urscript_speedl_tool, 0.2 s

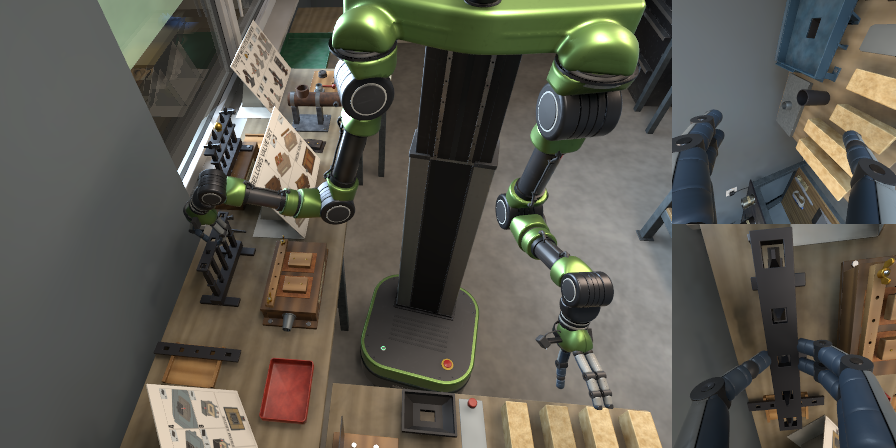R -436 1010 806, 3 100 1, 99 -3 -12, 25, tips 0 -22 145, 12 21 147, -12 21 146. L 471 989 324, 4 56 -83, -11 83 55, 126, tips 0 75 145, 12 -74 147, -12 -74 147. Base. Camera 1214, -5 77 64, 100 6 0

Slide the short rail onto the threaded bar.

speedl(in_tool([-0.001, -0.003, 0.051, 0.00, 0.00, 0.00]), a=5) # right
rq_move(234) # right
set_thumb([0.000, 0.000, 0.000]) # right
set_index([0.000, 0.000, 0.000]) # right
set_middle([0.000, 0.000, 0.000]) # right
speedl(in_tool([0.000, 0.000, 0.000, 0.00, 0.00, 0.00]), a=5) # left
rq_move(0) # left
set_thumb([0.000, 0.000, 0.000]) # left
set_index([0.000, 0.000, 0.000]) # left
set_middle([0.000, 0.000, 0.000]) # left
set_base([0.000, 0.000, 0.00])
